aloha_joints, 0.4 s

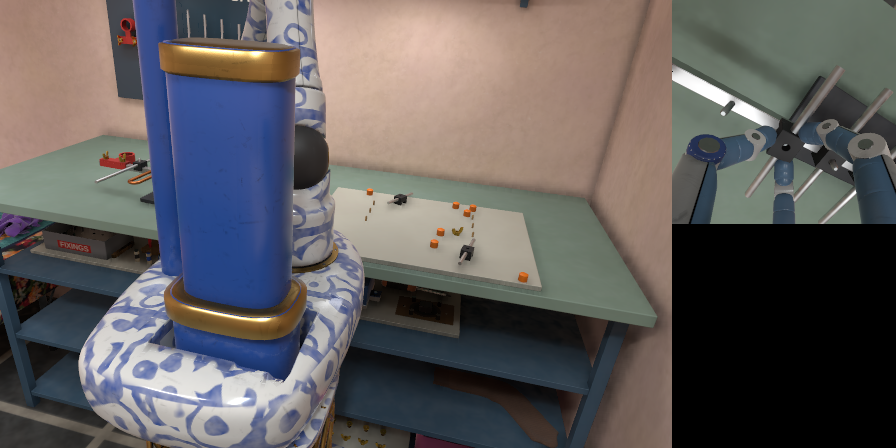R joints -22 24 13 112 -5 44 -50, 406 236 105, -2 2 -100, 4 100 2, 24, tips 0 -16 146, 20 12 146, -19 11 146. Torso joints 532. Base. Camera -657 -236 500, 89 20 -41, 24 -97 6
[-0.387, 0.427, 0.231, 1.961, -0.090, 0.771, -0.866, 0.17, 0.000, -0.016, 0.146, 0.020, 0.012, 0.146, -0.019, 0.011, 0.146, 0.532, 0.000, 0.000, 0.000]

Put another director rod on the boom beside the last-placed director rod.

[-0.390, 0.447, 0.227, 1.967, -0.096, 0.744, -0.861, 0.07, 0.000, -0.005, 0.141, 0.003, 0.004, 0.138, 0.000, 0.004, 0.137, 0.532, 0.000, 0.000, 0.000]
